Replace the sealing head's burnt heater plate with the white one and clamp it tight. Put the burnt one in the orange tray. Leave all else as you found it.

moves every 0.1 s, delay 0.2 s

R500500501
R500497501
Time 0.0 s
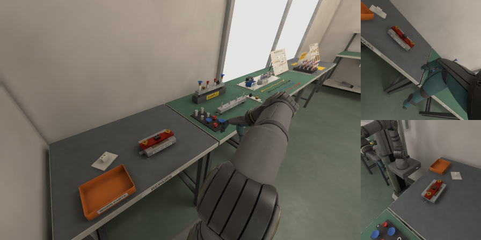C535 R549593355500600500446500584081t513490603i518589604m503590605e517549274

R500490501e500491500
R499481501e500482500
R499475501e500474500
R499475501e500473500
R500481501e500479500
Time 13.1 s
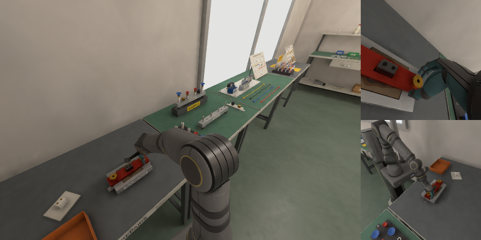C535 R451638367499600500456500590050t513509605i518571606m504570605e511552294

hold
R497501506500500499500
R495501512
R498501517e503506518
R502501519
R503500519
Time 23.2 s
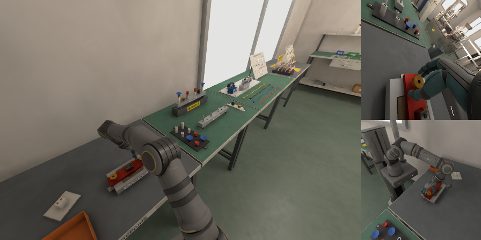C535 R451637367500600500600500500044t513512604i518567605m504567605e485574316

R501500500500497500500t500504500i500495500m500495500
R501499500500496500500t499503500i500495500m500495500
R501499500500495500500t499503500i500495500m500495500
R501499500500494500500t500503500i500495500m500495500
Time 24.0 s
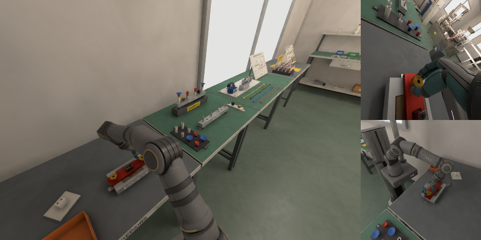C535 R451637367500600500600500508025t513519604i518557606m504556606e487572316

R500500500500441500500t501514497i500489497m500495498
R500499500500431500500t501519495i500487496m500493497
R501499499500427500500t500515496i499490497m500495498
R501499499500425500500t500516496i499489497m500494498
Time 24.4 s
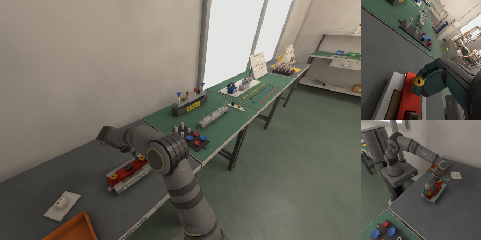C535 R451637367499600500585500553022t513521604i518555605m504555605e494563308

R501499499500425500500t500517495
R502499499500427500500i499489496
R502500499500430500500
R502500499501435500500e526494488
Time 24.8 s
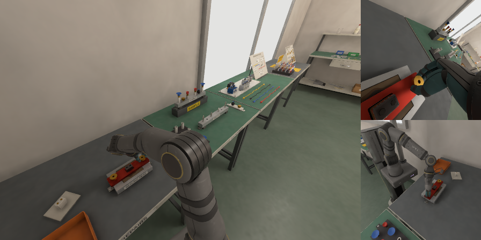C535 R451637367500600499512501599021t514522604i518555605m503555605e505554297

R502500500501440500500
R502501501501444501500t498514496i500486496m501493497
R502501502500440501500
R502500502500435502500
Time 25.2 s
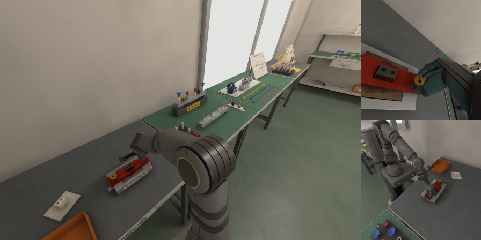C535 R451637366501600499453502588021t514523604i517557605m503556605e513553295

R502498502500429502500
R502497503500426503500
R502498503499425503500i499489497
R502498503499424502500
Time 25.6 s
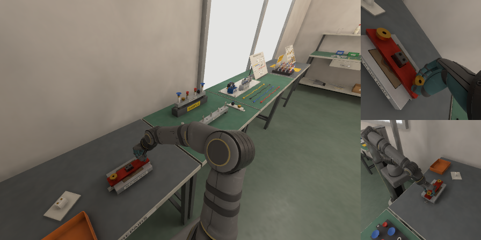C535 R451637366502600500407502538021t512522604i518555605m504556605e533566314

R502500503499424501500t501516495
R501501502499424501500e457556544
R501501500498424500500
R501501500498427500500
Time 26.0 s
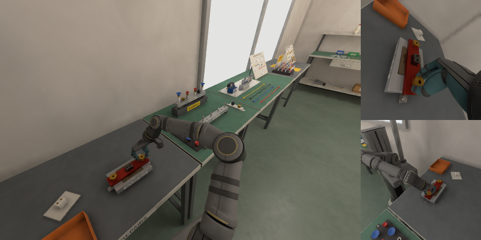C535 R451637367500600502413501450021t512521604i518554605m504556605e531586331

R501499499498445499500
R501498499498467499500
R501496499
R501495500t501511498i499493498m500495499
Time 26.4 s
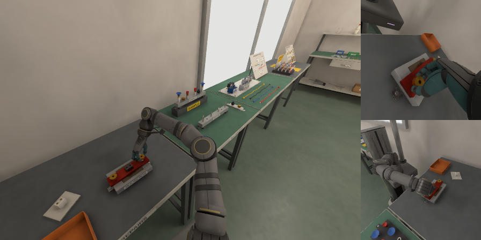C535 R451637367499600501458501409021t512521604i518554605m504556605e514594337

hold
hold
R501499500500500500500t502512497
hold
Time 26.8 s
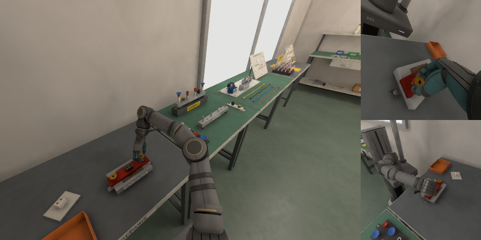C535 R451636367500600500465500406022t512521604i518554605m504556605e512595337

hold
R500499500t501514496i499492497
Rt501515496i499491497m500494498
Rt502517495i499489497
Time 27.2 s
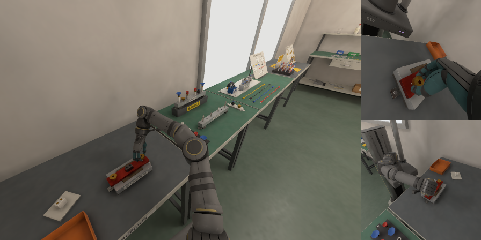C535 R451636367500600500465500406022t513521604i518555605m504556605e512595337

hold
R500499499
Rt501516495i500489496
hold
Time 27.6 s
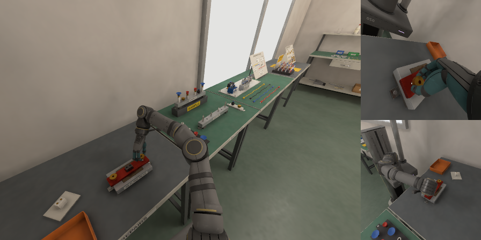C535 R451635367500600500465500406021t513521604i517555605m503556605e512595337

hold
R500491503500509500500
R500483507500521500500
R500479518500538500500
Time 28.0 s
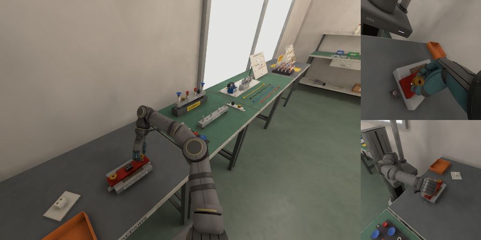C535 R451635367500600500465500406021t513521604i518554605m503556605e512594337

R500480529500551500500e528487494
R499487539500562500500
R499494543500568501500
R499501544500571501500
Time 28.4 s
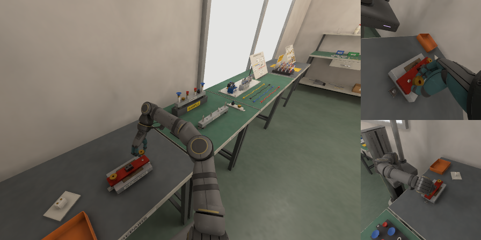C535 R451630372501600500432501427021t513521604i518554605m503556605e519590336

R499508544500572501500
R499516541500572501500
R500525537500571501500e502466478
R500534529501568501500e487464478
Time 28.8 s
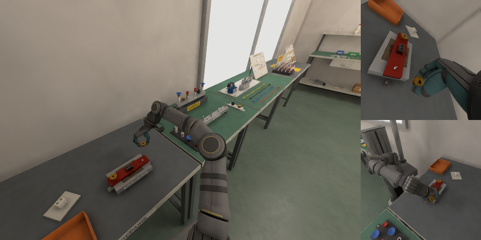C535 R450630386501600500400501493021t513521604i518554605m503556605e527583331

R501540521501561501500
R501539512502543501500
R501536506502525501500
R501529503
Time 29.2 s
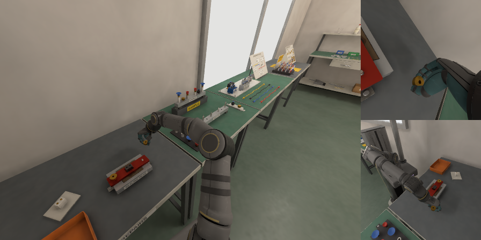C535 R450641395501600499420501560021t513521604i518554605m503556605e522573325

R501522501
R500514500500501500500t500511497i499493498m501495498
hold
hold
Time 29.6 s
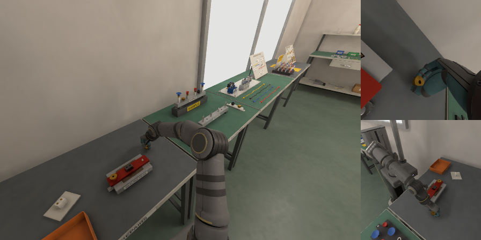C535 R450650396500600500430500571022t513521604i518554605m503556605e518573325

hold
hold
Rt500509498i499495499m500497499
Rt500503500i500498500m500499500
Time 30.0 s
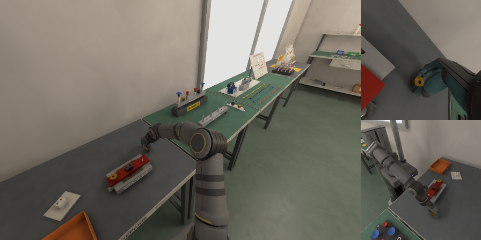C535 R450651396500600500430500572022t512521604i518554605m504555605e518573325

Rt500499500i500501500m500501500
Rt500499500m500501500
Rt500498500i500502500m500502500
Rt500498500i500502500m500502500
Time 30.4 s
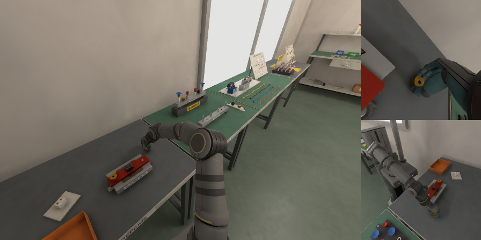C535 R450651396500600500430500571025t512519604i518556605m504557605e518573325

Rt500495500i500507500m500507500
Rt500495500i500508500m500508500
hold
hold
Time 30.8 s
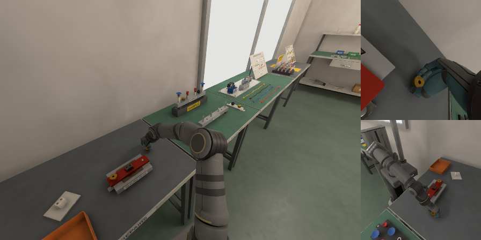C535 R450651396500600500430500571035t512515604i518562605m504563605e518573325

hold
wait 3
R500489500500507500500t501495500i500506500m500505500
R500477499500514500500
R497460493500528500500
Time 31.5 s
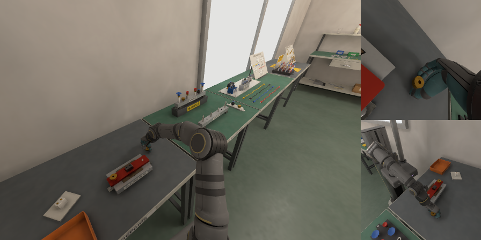C535 R450651396500600500431500572042t512512604i518566606m504567605e518572325

R493449484500540499500t500498500
R485447469500552500500
R479452455500560500500e457473448
R474464444501566501500
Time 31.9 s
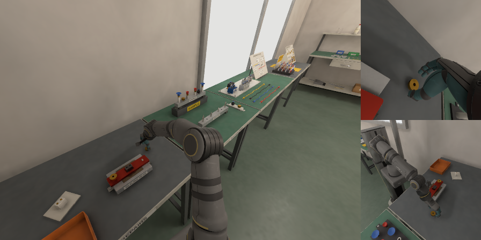C535 R449640393501600499454501589050t513508604i518571605m504571605e507562313

R472476438501569500500
R470487435502570499500
R469494433501569498500
R469498432501565498500
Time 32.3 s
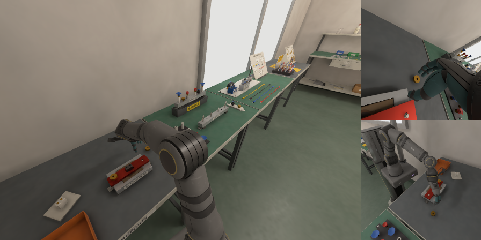C535 R440629374499600499530502596050t513508604i518571605m504571605e495559302

R471500433500559498500
R474502439500550498500
R478504447499539498500
R483507459499525499500
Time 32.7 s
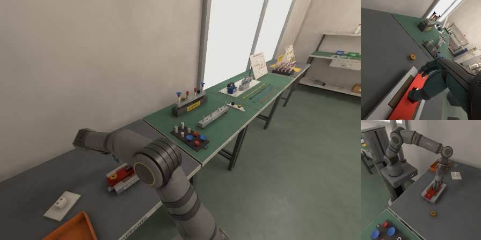C535 R432628356499600501578501563050t513508604i518571605m504571605e481566302

R488509470
R493508483
R497505492499502500500
R499502497
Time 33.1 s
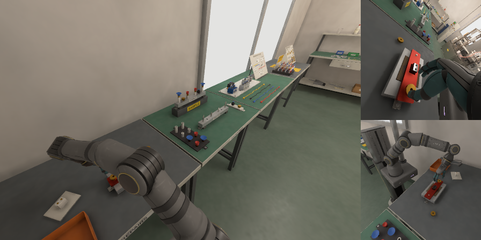C535 R426630343500600501592500539050t513508604i518571605m504571605e475571301

hold
hold
hold
hold
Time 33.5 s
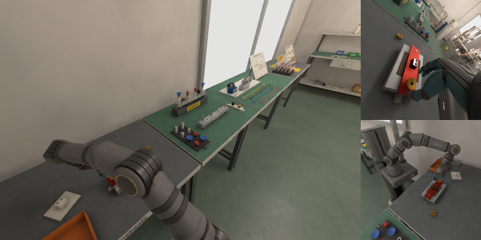C535 R425631342500600500593500538050t513508604i518571605m504571605e474571301

hold
hold
R502500502
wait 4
R500508500t500504500i499497500m500497500
R500515500t500506500i499495500m500495500
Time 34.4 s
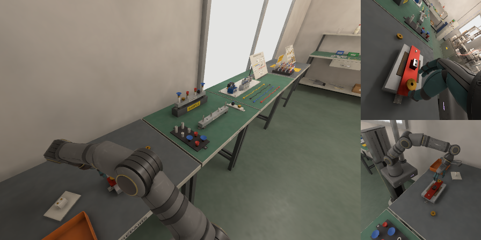C535 R426631342500600500593500538050t513508604i518571605m504571605e474571301

R500520500i500495500m500495500
R501519501t500505500i500495500m500495500
R501513501t500504500i500495500m500495500
Rt500504500i500495500m500495500
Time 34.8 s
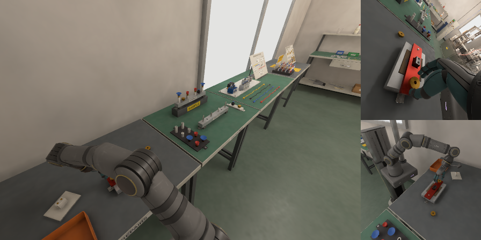C535 R426636342500600500593500538039t513514604i518565606m504565605e473572302

Rt500503500i500494500m500495500
Rt500504500i500494500m500494500
Ri500494500m500495500
Rt500504500i500494500m500494500
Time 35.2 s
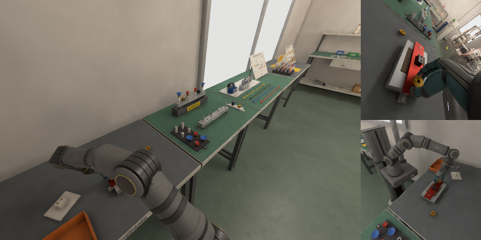C535 R426638342500600500593500538027t513518604i518558606m504558606e473572302

Rt500501500i500499500m500494500
R500499500500499500500t500504499i500496499m500498499
R500500500500495500500t501513497i500490497m500497498e504498502
R500500500500490500500t501520494i499485495m500494497
R500499501500482500500t501516496i499487496m500495498
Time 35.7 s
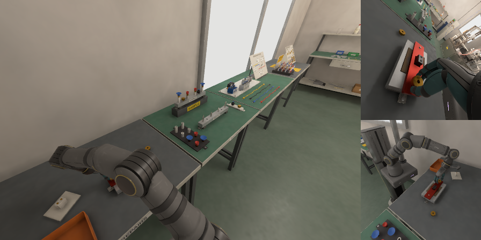C535 R426638342500600500592500539024t513520604i518556606m504556606e473572302

R501499501500475500500t501516496m500495498
R501499500500469500500i500487496
R501499500500465500500t501517495
R501499500500459500500i500486496
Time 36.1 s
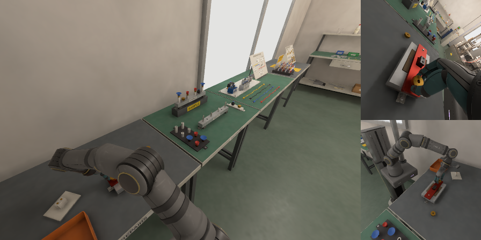C535 R426638342500600500584500555022t513521604i517556606m503555605e477568301

R500499500500456500500t501518495i499486495
R501499500500465500500m500495498
Ri499485495
R501499500500491500500t501520494
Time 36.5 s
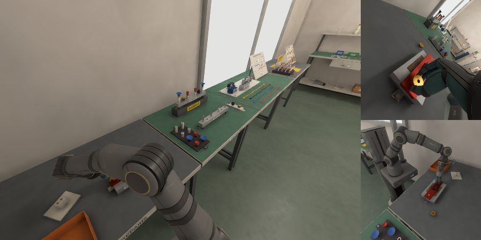C535 R426638342500600500553500585022t513521604i518556606m503554605e484561297

Rt501521493i500484494m501494498
hold
Rt500521493m501495498
R500499500500497500500
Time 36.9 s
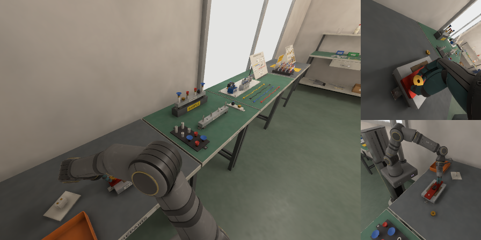C535 R426638342500600500542500591021t514521604i519556605m503554605e486560296

R500499501500484500500t501519494i498485495
R501499501500468500500
R501499501500455501500t502518494m500495498
R501499500500448501500
